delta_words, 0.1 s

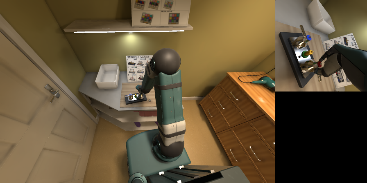R 31 712 550, 23 96 16, -56 0 83, 14, tips 15 26 125, 15 68 125, 7 43 74. Base. Head -12 52. Camera 821, 0 78 62, 100 0 0

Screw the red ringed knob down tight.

R left 2 near 2 tipaway 5 ccw 11 tipright 8 close 1t500500500i500500500m500501501
